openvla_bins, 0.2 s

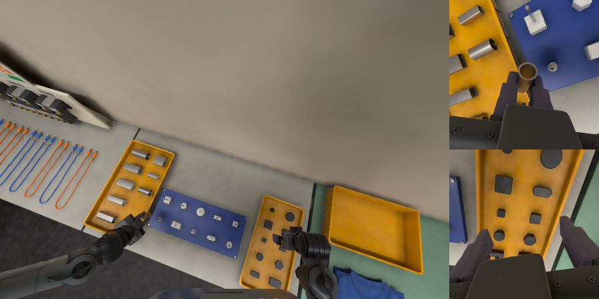R 250 349 690, 0 36 93, 100 0 0, 94. L -351 296 760, 6 -8 99, 59 81 3, 21. Base. Head 0 69. Camera 941, 0 -36 -93

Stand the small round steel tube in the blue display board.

128 128 128 128 128 128 255 136 133 126 139 143 105 0 128 128 128 128 128
